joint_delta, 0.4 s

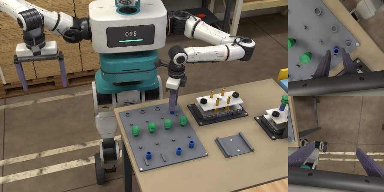R joints -12 126 31 106 -52 94 -149, 370 -348 256, 0 0 -100, 0 -100 0, 128. L joints 83 47 -82 132 -91 95 -34, 323 158 47, 0 0 -100, -88 48 0, 31. Torso joints 344. Base. Camera 1365 -159 991, -76 14 -64, 17 99 1

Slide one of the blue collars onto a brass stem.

L471499478499456481498500 B500500500
